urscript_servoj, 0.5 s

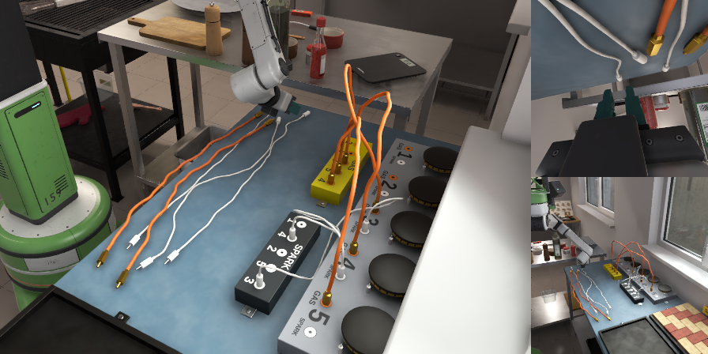R joints -72 79 133 101 -23 -85 43, 659 349 58, 17 77 -62, -98 21 0, 20. Torso joints 591. Base. Camera 1153 -726 721, -37 70 -61, 88 48 1
servoj([-1.2596, 1.3838, 2.3249, 1.7713, -0.3987, -1.4913, 0.7471])
rq_move(200)
set_torso([0.591])
set_base([0.000, 0.000, 0.0000])

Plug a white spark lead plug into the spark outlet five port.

servoj([-1.3162, 1.3267, 2.2851, 1.6033, -0.3481, -1.3593, 0.8622])
set_torso([0.590])
set_base([0.000, 0.000, -0.0001])
